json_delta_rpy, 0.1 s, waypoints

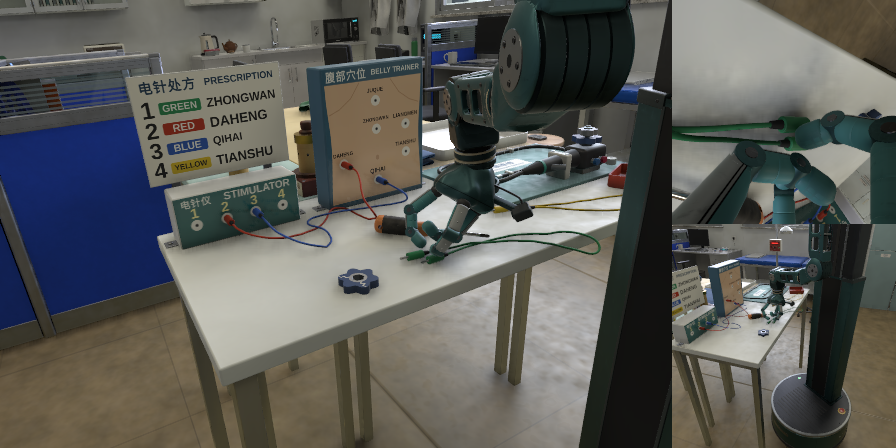R 164 -191 6, 48 25 -84, 75 38 54, 31, tips 0 30 106, 17 10 133, -19 11 136. Base. Camera 231 481 348, 11 -92 -39, -99 -8 -7

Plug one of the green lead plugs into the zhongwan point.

{"arm": {"position": {"x": -0.8, "y": 2.1, "z": -1.1}, "rotation": {"roll": 0.2, "pitch": 0.2, "yaw": -0.2}, "grip": 0.22, "thumb": {"thumb_x": 0.0, "thumb_y": 0.0, "thumb_z": -1.5}, "index": {"index_x": 2.2, "index_y": 1.4, "index_z": 4.2}, "middle": {"middle_x": -0.4, "middle_y": 0.1, "middle_z": 0.5}}, "base": {"forward": 0.1, "left": 0.0, "turn_left": 0.0}}
